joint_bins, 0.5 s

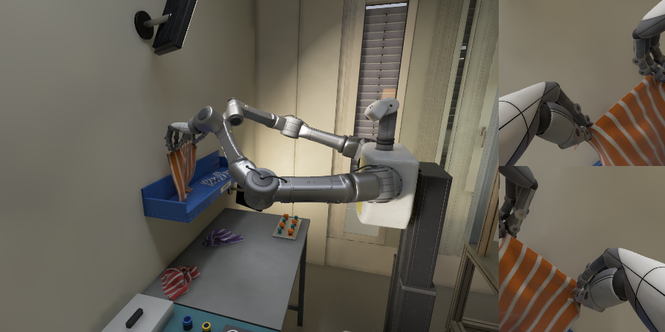R joints 101 29 -59 49 -128 55 -141, 881 34 580, 49 9 -87, 86 15 50, 0, tips 19 51 133, 24 66 135, 6 59 136, -11 58 132. L joints 80 45 -40 80 42 -66 39, 875 209 593, 48 -7 -87, -87 12 -49, 0, tips 17 -44 135, 28 -53 135, 6 -53 135, -11 -51 132. Torso joints 852. Base. Camera 216 1178 831, 31 -91 -28, -95 -32 -1

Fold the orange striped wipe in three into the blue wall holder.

117 138 129 164 124 150 145 0 128 128 128 128 128 128 128 128 128 128 128 128 114 136 131 157 131 111 138 1 128 128 128 128 128 128 128 128 128 128 128 128 128 128 128 128
